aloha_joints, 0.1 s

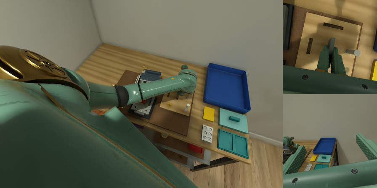R joints -20 46 59 112 -80 79 -76, 357 -467 475, 79 61 -7, 61 -79 9, 110. L joints 31 16 -36 82 35 -98 -93, 543 208 90, 42 19 -89, 42 -91 0, 7. Torso joints 462. Base. Head 46 55. Camera 82 51 668, 40 41 -82, 71 -70 0
[0.543, 0.273, -0.633, 1.424, 0.617, -1.705, -1.627, 0.07, -0.357, 0.808, 1.037, 1.948, -1.392, 1.386, -1.332, 1.00, 0.462, 0.000, 0.000, 0.000, 0.795, 0.957]

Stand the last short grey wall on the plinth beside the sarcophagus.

[0.475, 0.317, -0.574, 1.613, 0.690, -1.864, -1.583, 0.00, -0.357, 0.807, 1.038, 1.950, -1.392, 1.386, -1.331, 1.00, 0.462, 0.000, 0.000, 0.000, 0.795, 0.957]
